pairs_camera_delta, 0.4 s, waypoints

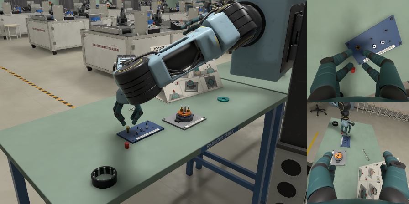R 189 -311 1260, -69 70 -19, -64 -47 61, 112, tips 19 -66 131, 19 66 131, -19 66 131, -19 -66 131. L -96 66 1047, -2 89 45, 97 -9 21, 21, tips 18 19 131, 19 -19 131, -19 -19 131, -19 18 131. Base. Camera 525, -1 -93 -37

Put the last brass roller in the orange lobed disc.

R: rotation rx=-0.1 ry=+0.0 rz=-0.1 ring ring_x=+0 ring_y=+0 ring_z=+0 | L: position x=+1 y=+36 z=+17 rotation rx=+0.1 ry=-0.1 rz=-0.1 grip=+1 thumb thumb_x=+0 thumb_y=+0 thumb_z=+0 index index_x=+0 index_y=+0 index_z=+0 middle middle_x=+0 middle_y=+0 middle_z=+0 ring ring_x=+0 ring_y=+1 ring_z=+0 | base forward=+0 left=+0 turn_left=+0.0
